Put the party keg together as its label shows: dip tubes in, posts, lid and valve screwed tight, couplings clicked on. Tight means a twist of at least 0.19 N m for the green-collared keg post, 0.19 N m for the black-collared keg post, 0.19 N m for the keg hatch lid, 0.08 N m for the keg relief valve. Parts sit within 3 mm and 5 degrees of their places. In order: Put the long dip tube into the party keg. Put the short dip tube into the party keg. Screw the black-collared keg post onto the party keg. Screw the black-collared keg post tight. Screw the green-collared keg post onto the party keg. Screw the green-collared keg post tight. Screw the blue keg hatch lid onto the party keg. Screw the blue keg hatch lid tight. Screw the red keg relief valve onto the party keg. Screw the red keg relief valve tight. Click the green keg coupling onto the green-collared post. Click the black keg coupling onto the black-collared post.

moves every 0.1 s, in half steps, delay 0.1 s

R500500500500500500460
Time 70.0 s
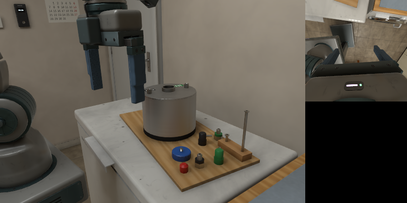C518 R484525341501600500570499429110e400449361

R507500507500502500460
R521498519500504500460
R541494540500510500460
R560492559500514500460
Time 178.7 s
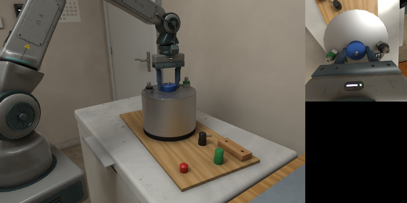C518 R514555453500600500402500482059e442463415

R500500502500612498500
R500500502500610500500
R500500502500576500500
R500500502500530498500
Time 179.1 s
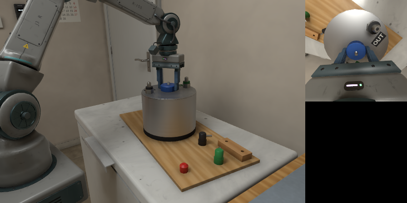C518 R513555453500600500418500558059e438465420

hold
hold
R502500502500500500510
hold
hold
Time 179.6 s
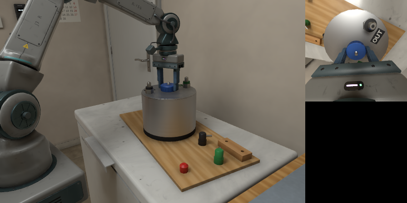C518 R513555453500600500422500563061e438465421

R500500498
R500500498500490498500
R500500500500466498500
R500500500500440500500
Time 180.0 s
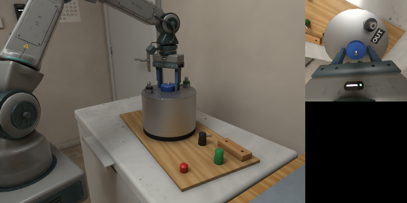C518 R514555453501600500421500561069e438465421

R500498498500418500500
R500498498500406500500
R500500498500402500500
R500500500500400500500
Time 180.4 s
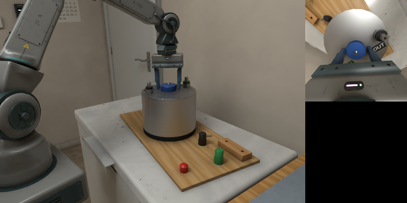C518 R513555453501600500400501509069e440464417

R500500500500400500500
R498500500500400500500
R500500500498402500500
R500498500498416500500
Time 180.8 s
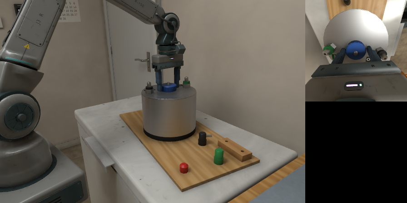C518 R513555453501600500420501439069e443462412

R500498500500454500500
R500500500
hold
hold
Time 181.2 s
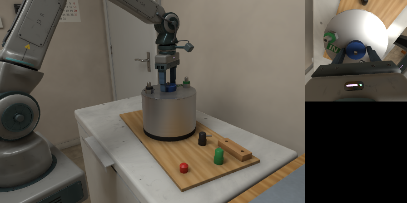C518 R513555453501600500449501414069e444462411

R500500500500500500460
R500500500500500500460
R500500500500500500460
R500500498500500500490
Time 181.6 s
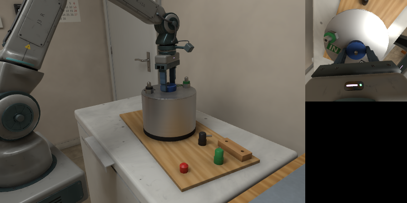C518 R514555453501600500449501414059e444462411

R500500498500508500490
R500500498500526500490
R500500498500546500500
R500500498500562500500
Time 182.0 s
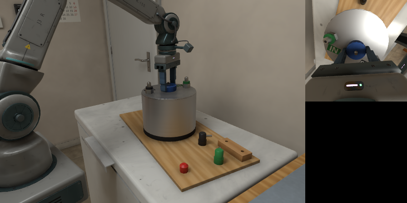C518 R514555453501600500439501421059e444462412

R500500498500572500500
R500500498500576500500
R500500498500574500500
R500500498500564500500
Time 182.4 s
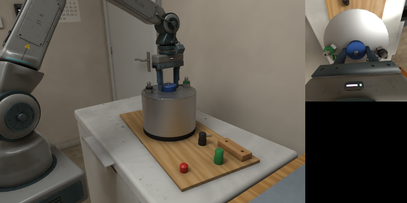C518 R514555453501600500410501456059e442463414

R500500498500554500500
R500500498502546500500
R500500498502538500500
R500500498500530500500
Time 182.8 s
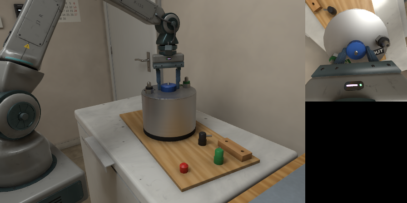C518 R514555453501600500400501497059e441463416

R500500498500524500500
R500500498500522500500
R500500498500520500500
R500500498500514500500
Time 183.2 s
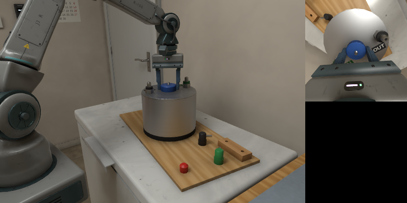C518 R514555453501600500401501516059e440464417

R500500498500510500500
R500500498500508500500
R500500498500508500500
R500500498500508500500
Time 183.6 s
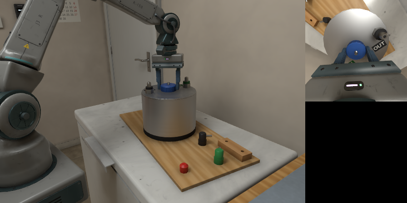C518 R514555453501600500403501524059e440464418

R500500498500508500500
R500500500500498500500
hold
hold
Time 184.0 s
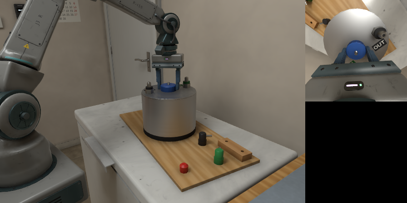C518 R514555453501600500404501527059e440464418

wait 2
R500500498500498500512
hold
R500498500
hold
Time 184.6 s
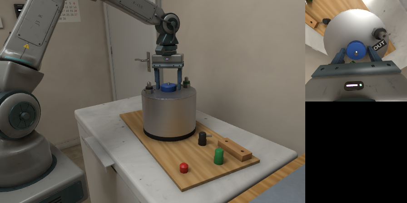C518 R514555453501600500404501526071e440464418

hold
hold
R500494500
R500480500
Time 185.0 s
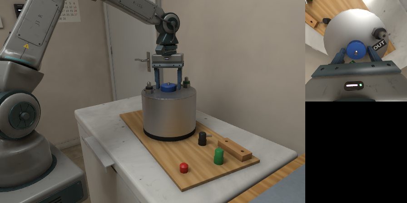C518 R514555453501600500403501526071e439464418

R501460496500496500500
R501438484500486500500
R504440461500466500500
R507474428500438500500
